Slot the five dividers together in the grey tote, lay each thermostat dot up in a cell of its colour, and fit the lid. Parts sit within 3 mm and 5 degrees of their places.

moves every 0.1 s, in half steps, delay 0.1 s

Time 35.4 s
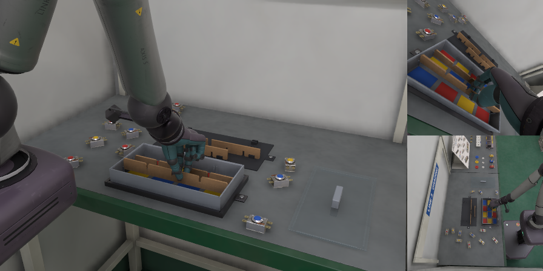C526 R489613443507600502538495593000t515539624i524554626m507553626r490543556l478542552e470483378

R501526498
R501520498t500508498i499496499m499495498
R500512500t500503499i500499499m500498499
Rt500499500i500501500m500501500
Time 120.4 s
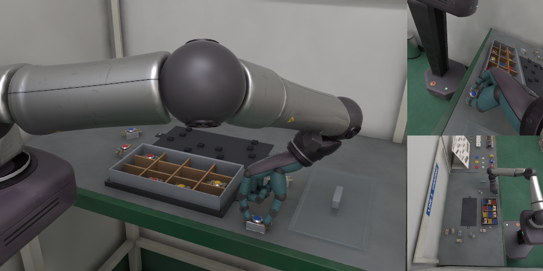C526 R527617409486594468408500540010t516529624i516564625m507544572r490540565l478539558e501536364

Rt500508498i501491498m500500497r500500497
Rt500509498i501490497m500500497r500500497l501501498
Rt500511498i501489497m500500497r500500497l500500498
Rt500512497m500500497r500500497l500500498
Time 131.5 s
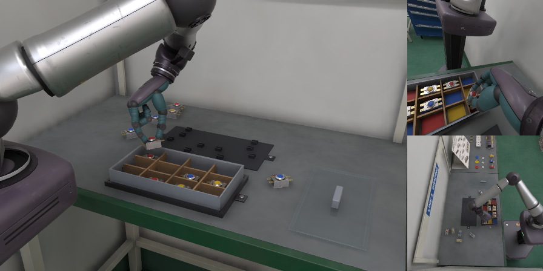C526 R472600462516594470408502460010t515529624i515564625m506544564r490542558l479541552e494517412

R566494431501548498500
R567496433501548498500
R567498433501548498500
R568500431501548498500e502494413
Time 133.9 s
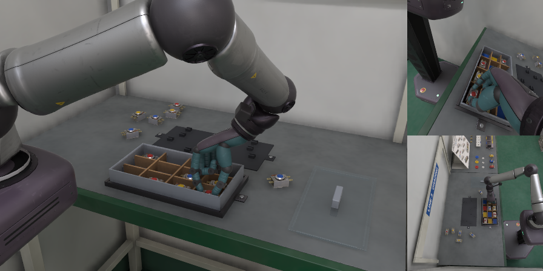C526 R504614429490594467409505542010t515529624i515565625m506543567r490542559l478541554e498519373

Ri500502500m500501504
Rt500498500m500500502r500500502l500499503
Rm500500502r500500502
Rt499497500i499502500m500501502
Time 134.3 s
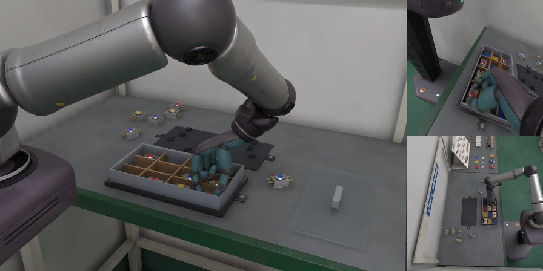C526 R504615429490594467409505542013t515527624i516567625m507543573r490541563l479539559e498520373

R498486499t499496500i499503500r500500502
R498462499t499495500
R490444518500510500500i500503501r500499501e487474494
R475440551500524500500i500501500
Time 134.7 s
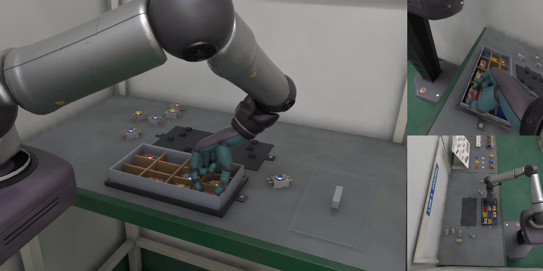C526 R504611429490594467410505543019t514523624i515570625m507544575r490541566l478539559e497517372

R460452582501540503500t500501500i500499500
R450464604501548503500
R445476613501552503500t501502500
R444482617501552503500
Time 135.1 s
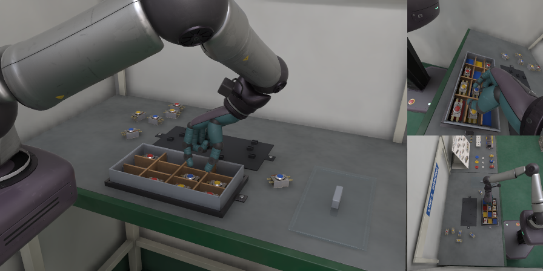C526 R498605442483594470420505560018t515523624i515570625m507544575r490540566l478539559e496515374

R442488618502552501500
R442490618502552501500
R442492618502552501500
R442494618502552501500
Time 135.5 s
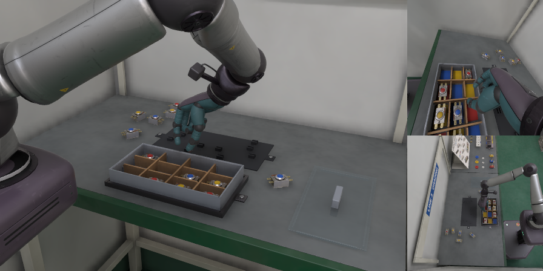C526 R489603461475594476440504580018t515524624i515569625m507544575r490540566l478539559e495512380

R442494616502552501500
R442496616504552501500
R442498616504552501500
R442498618504552499500
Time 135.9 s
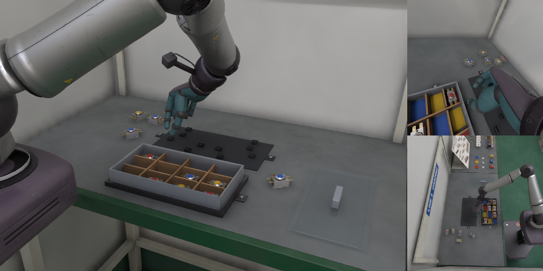C526 R479602481468594485466503594017t515524624i515569625m507544575r490540566l478539559e494508389

R442500618503552499500
R442500616503552499500
R442502616503554499500
R440502615503552499500
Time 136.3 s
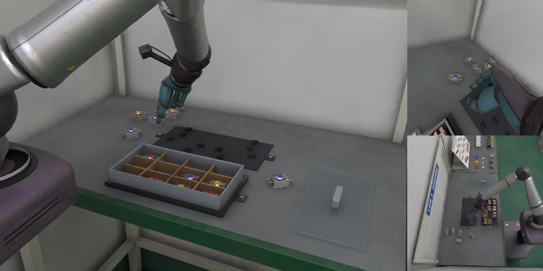C526 R470602500466594496494502600017t515524624i515569625m507544575r490540566l478539559e489504402

R440504615503552499500
R440506617503552499500
R442508616503552499500
R442510616503552497500
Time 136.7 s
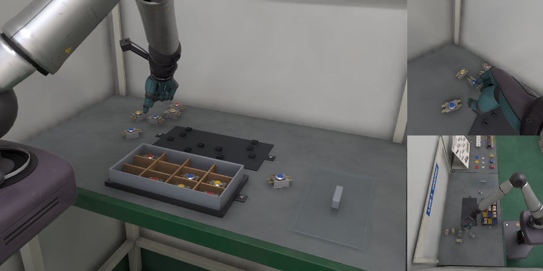C526 R461604520466594506523502597017t515524624i515569625m507544575r490540566l478539559e478498420

R447514607503548497500
R455518589503542497500
R468516561503530497500
R483510533
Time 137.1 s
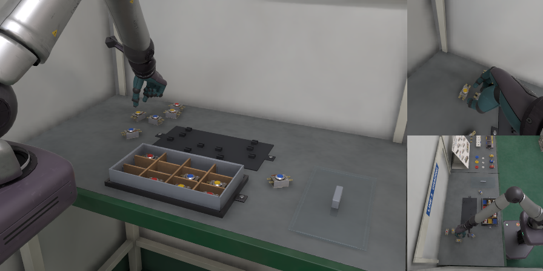C526 R453607537469594515547501588017t515524624i515569625m507544575r490540566l478539559e456495441

hold
R499500502
R501500498500502500500
hold
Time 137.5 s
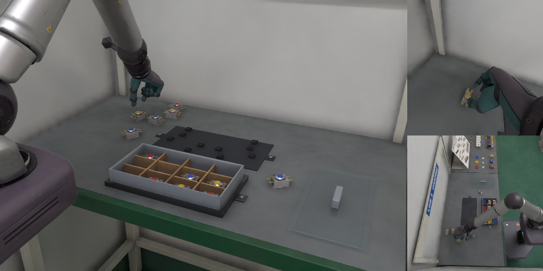C526 R452608540471594518551500586017t515524624i515569625m507544575r490540566l478539559e448495446

hold
R492520504
R486538510
R486552510
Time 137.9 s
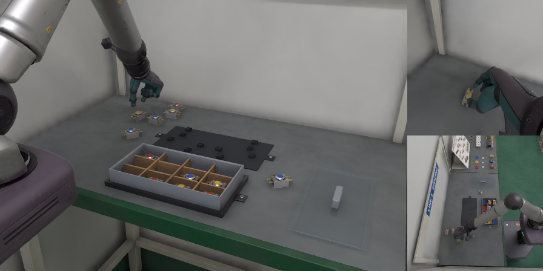C526 R451609541471594518552500586017t515524624i515569625m507544575r490540566l478539559e447496447

R492548506
R497532501
R499518497
hold
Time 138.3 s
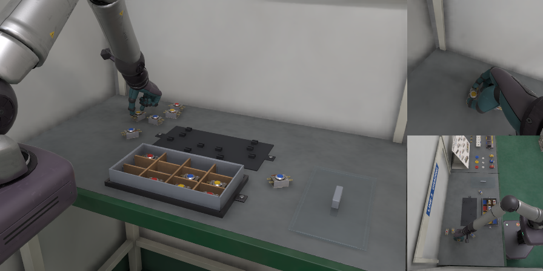C526 R450616542471594518552500585017t515524624i515569625m507544575r490540566l478539559e448501451

hold
hold
Rt500504500i500495500
hold
Ri500495500
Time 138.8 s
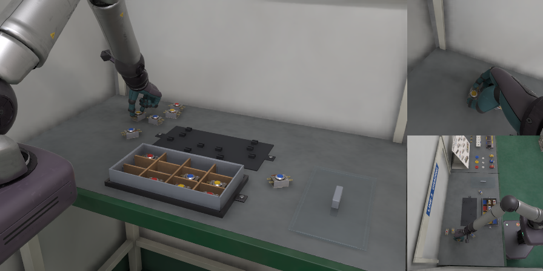C526 R450617542471594518552500585017t515525624i515569625m507544575r490540566l478539559e449501451

Rt500504500i500500499
hold
Rt499504500i500501500
Rt499504500
Rt499504500i500501500
Rt499505500
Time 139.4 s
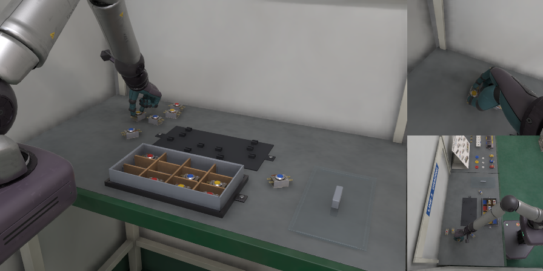C526 R449617542471594518552500586012t516530625i515569626m507544575r490540566l478539559e448501451

Rt499505500
Rt499505500
Rt499503499i500498500m500500499
Rt500508497i501492499m500500497r500500498l501501499
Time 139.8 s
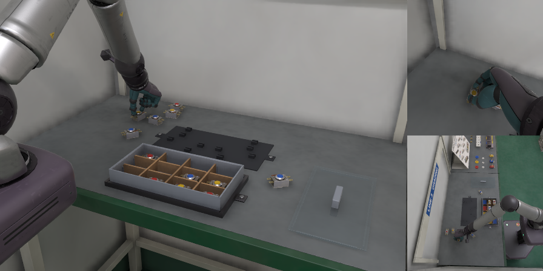C526 R449616542471594518552500586009t516533625i515570625m507544575r490540566l478539559e448501451

Rt500513495i502487497r500500497l501501497
Rt500513495i501488496m500500497
Ri501488497m500500497r500500497l501500497
R501502498m500500497r500500497
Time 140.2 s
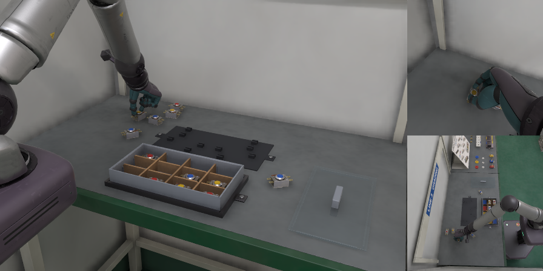C526 R450617542471594518552500585007t516533624i515567625m507544571r490540563l479539557e448501451

Rm500500497r500500497l500500498
hold
Rm500500497r500500497l500500498
hold
R501488498m500500497r500501498l500501498
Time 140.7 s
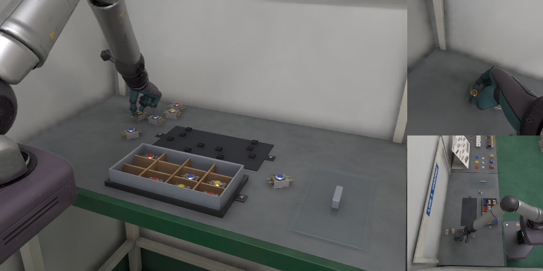C526 R450617542471594518552500585008t516533624i515567625m507544566r491540558l479539553e449501451

R501462498
R502440488500494500500t500511496i501490497m500500497r499501499l500501499
R505432470500478500500t501507498i501494498m500501498r499501499l500501499
R512440449502464501500t501505499i501496499m500501499r499502499
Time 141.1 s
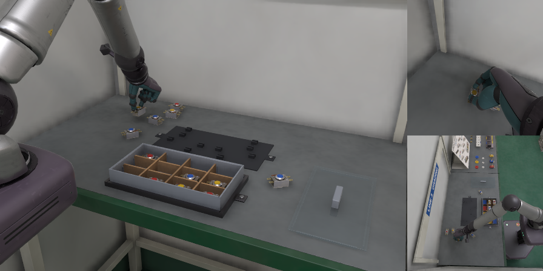C526 R449611541471594517550500586007t515534624i515568625m507544563r490541557l479541552e447499449

R515454433502456501500m500500501r500502500
R517464426503452499500t501507498i501494499
R515470421503452499500t501508497i501492498
R515476419502450501500t501509497i501491498m500500499r500500499
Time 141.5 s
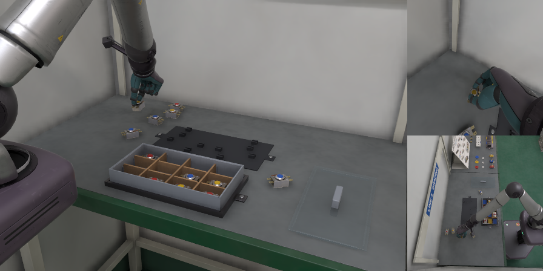C526 R451604531468594510529499596007t516534624i516568625m507545564r490543557l478541551e463496436

R516480417502450501500t501511497i501489497
R516482417504450501500t501512497i501488497
R516484417504452501500t501513496i501487497
R516488417502452501500
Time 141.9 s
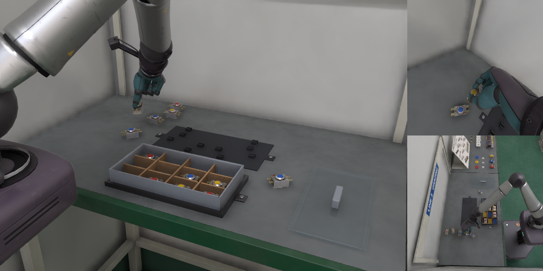C526 R454601516466594501498498600007t515534624i515568625m507545563r490543556l478541551e482501417

R516490417501452503500l500501500
R514492416501452503500
R514494414501452503500
R514494414502452501500
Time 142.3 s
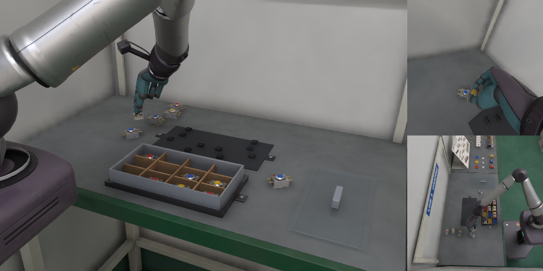C526 R456600504466594494475497597007t516534624i515568625m507545563r490543556l478542551e489505408

R514496414502452501500
R514498416500450500500
R512498416499450502500
R512500416499452502500
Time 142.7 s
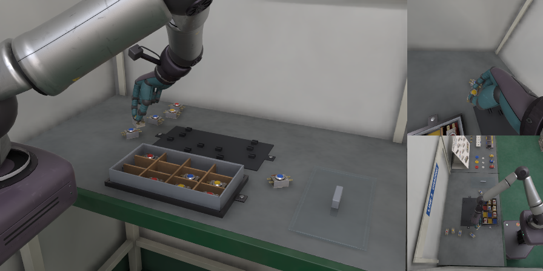C526 R459599490469594486450496587007t516534624i515568625m507545563r490543556l478542551e494510398

R512500416501452503500
R514502416502452501500
R512504416500452500500
R512506416500452500500
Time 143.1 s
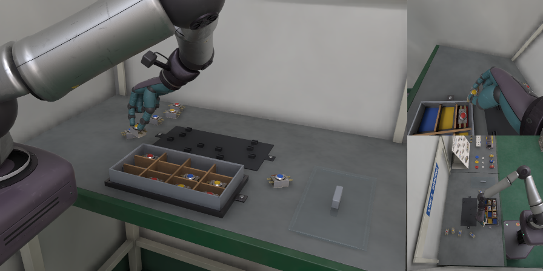C526 R461600476473594479429495570007t516534624i515568625m507545563r490543556l478542551e496513392

R512510416499452502500
R511514426499454502500
R509520440499462502500
R505518458500472500500
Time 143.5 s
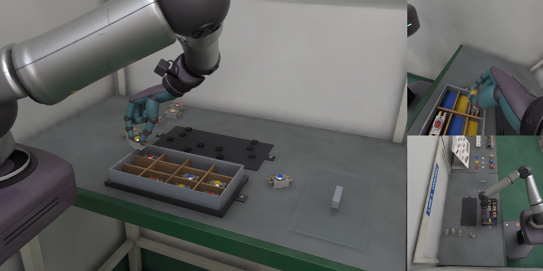C526 R464602462480594472412495547007t516534624i515568625m507545563r490543556l478542551e498516388

Rt500508498i501492498r500501499
R499506489t500505499i501495499
Rm500500501r500500501l501499501
Rm500500502
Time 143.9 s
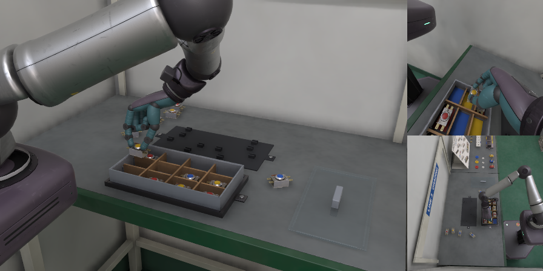C526 R464604459482594471409495541007t515534624i515568625m507545563r490543556l478542551e498517388

R498498499
R498502499
R499520497500502500500
R499540497
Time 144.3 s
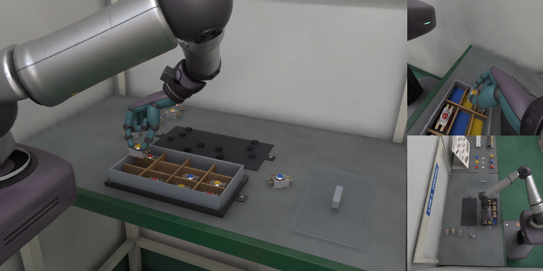C526 R464605459482594471409495541007t515534624i515568625m507545565r490543557l479541552e498517388

R501554496
R501556498500502500500t500504498r500499501l500500501e515536507
R501544498t500501499i500496499m500499503r500499502e513532506
R499530497t500495500i500499500m499500506r500499504l501497503e509524505
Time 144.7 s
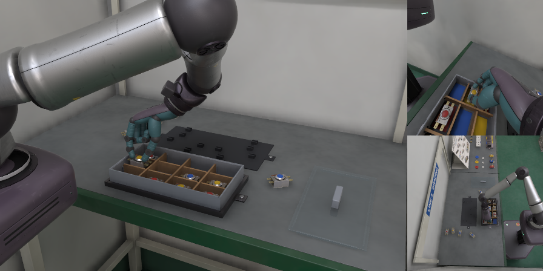C526 R464612459481594471409495542007t515534624i515568625m507544565r490542558l478541552e500521389

Rt500492500i500501500m499500506r500497505l500499504
R498506499t500492500r500497504l500499503
Rt500495500m500500502r500498503l500500502
Rt500496501m500500502r500500502l500500502
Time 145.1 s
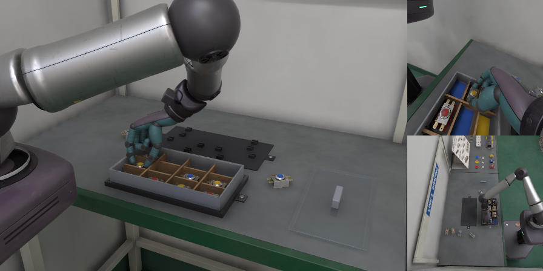C526 R464615459481594471409495542013t515528624i515568625m506544571r490539563l478539557e501524390

Rt499495501m500500502
Rm500500502r500501501l500500502
Rt499494501i499500500m500500502r500501501
Rr500501501
Rt499493501l501500501
R499482497t499492501i499502500
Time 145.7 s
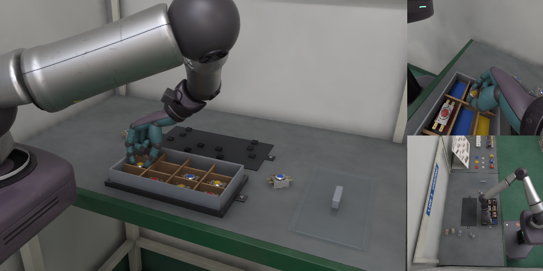C526 R464615459481594471409495542013t515528624i515568625m506544574r490540565l478539559e501524390

R501448498t499491501
R494422511500492500500i500502500
R487412536499478497500t500498500
R478424564499464497500t500503499
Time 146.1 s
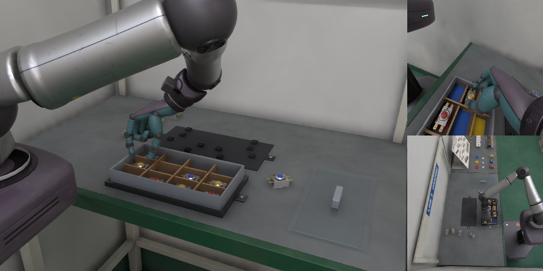C526 R464606460483594471408495539022t514519625i515570625m506544574r490540566l479539560e499519391

R470444589499454497500t501504499
R466462602499452497500
R463476610499450497500t500502500
R461486611499450497500
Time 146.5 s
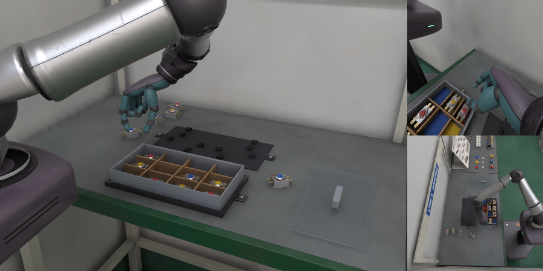C526 R460598476492594467401497514019t515523624i515570625m506544574r490540566l479539560e496520411

R461496611501450498500
R461504611501452496500e440556649
R463512612501452496500
R463520610501452496500
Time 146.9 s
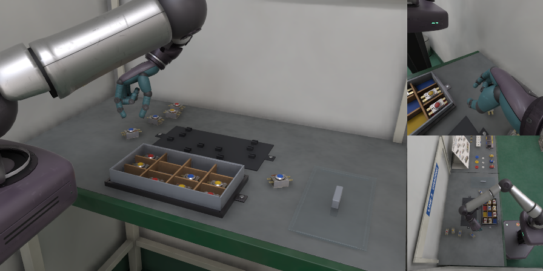C526 R455598492501594466401498490018t515524624i515570625m506544574r490540566l479539560e490525429

R464530606501450496500
R468540588501454496500
R475548566501460496500
R484544537501472498500
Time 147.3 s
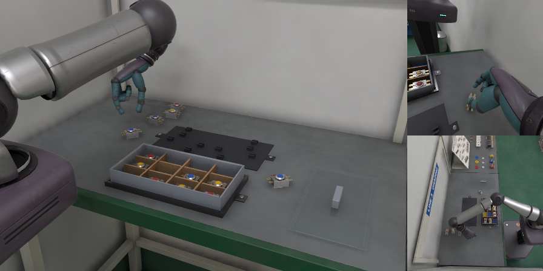C526 R450603509511594468407499464018t515524624i515570625m506544574r490540566l479539560e475535451

R492528518501484498500
hold
hold
hold
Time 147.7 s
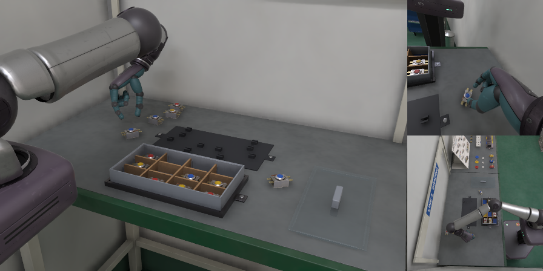C526 R449607513515594469411500455018t515524624i515570625m506544574r490540566l479539560e467541459

hold
hold
hold
R503498497
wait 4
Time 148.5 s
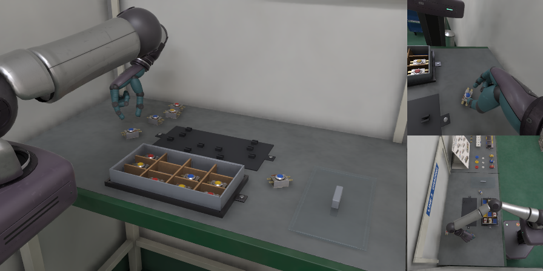C526 R449607513516594469411500455018t515524624i515570625m506544574r490540566l479539560e467541459

R502520486
R505540477500498500500
R505552477
R505548485
R500534494
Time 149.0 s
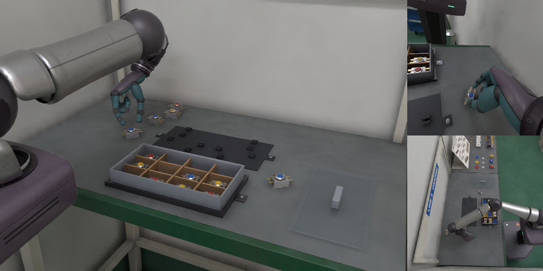C526 R450613510516594469411500454018t515524624i515570625m506544574r490540566l479539560e469543457

hold
R499508497
hold
Rt500504500i500495500
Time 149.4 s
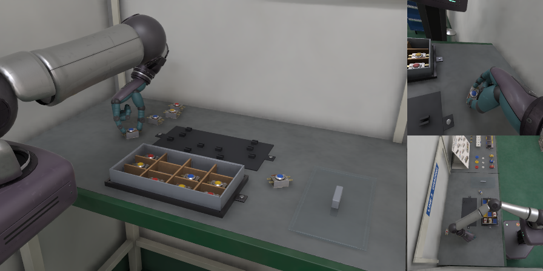C526 R450617510516594469411500454018t515524624i515570625m506544574r490540566l479539560e469544458

hold
Rt500505500i500501500
Rt499500500i500499500
Rt500505499i501493499m500500499l500500499
Rt500507498i501490498m500500497r500500498l500500498
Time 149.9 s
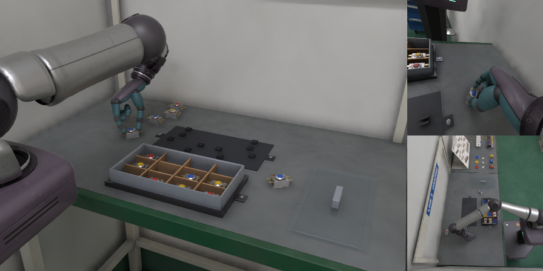C526 R450617510516594469411500454015t515527624i515569626m506544574r490540566l479539560e469544458

Rt500508498i501491498r500500497l500500497
Rt500507498i501492498m500500497
Rt500508498i501491497m500500497r500500497l500500498
Rt500509498i501490497m500500497r500500497l500500498
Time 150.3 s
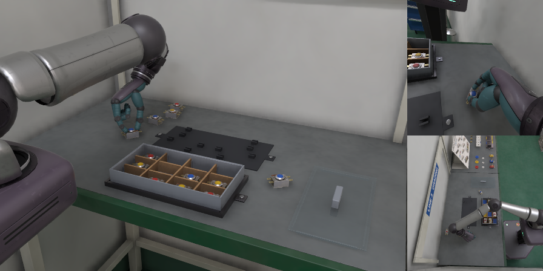C526 R450617510516594469411500454009t516530624i516564625m506544571r491540563l479539557e469544458

Rt500510498i501489497m500500497l501501498
Rt500511497i501488496m500500497r499500497l501501498
hold
R501488498i502487496m500500497r500501497l500500498
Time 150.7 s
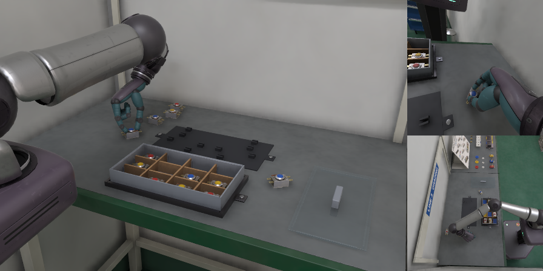C526 R450617510516594469411500454009t516530624i515564625m506544567r490540559l479540554e469544458

R501462498
R504436482502508501500t500510497i502490497m500501497r500501498l500501498
R508420456501522503500t500505499i501494499r499501499e558444443
R515426425499536502500t500504499i500496499m500501500r499502499
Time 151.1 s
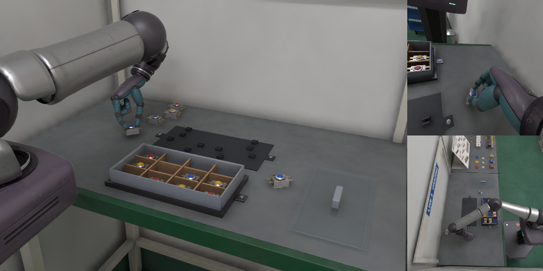C526 R450611509515594469410500456010t515529624i516564625m506545563r490541557l479541552e473539454

R519440401499544504500m500500501r500501500
R522458385499548504500t500505498i500494498
R522470377499550504500t501507498i501493498
R521480374499550504500t501509498i502491498m500500499r500501500
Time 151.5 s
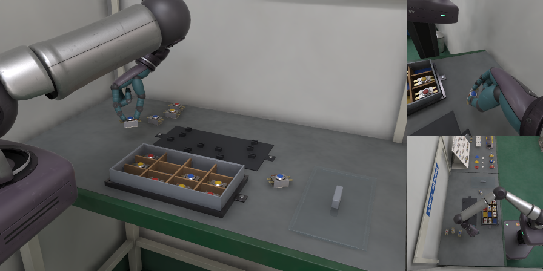C526 R452602496508594467403499475010t515529624i515564625m506545564r490542557l478541551e484530440

R521486374499550504500t501510497i502490497
R521490374499550504500t501511497i502489496r499501499e548456343
R521494373499550504500t501512497i501488496
R521500373501548504500t501508498i501492498
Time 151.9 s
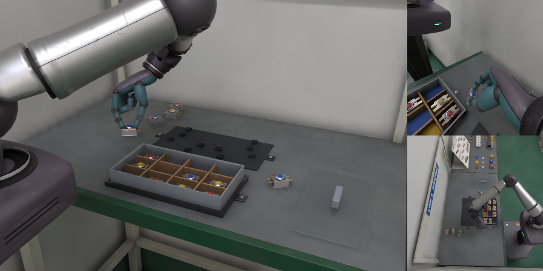C526 R456600474495594466400497506010t515529624i516563625m506545563r490543556l478541551e496519409

R521506374501548504500t500507498i500494498l500501499
R517516386501544503500t500504499i500496499l500501500
R514524408499538502500m500500501r500500501l500500501
R508524435499528502500m500500502r500499501
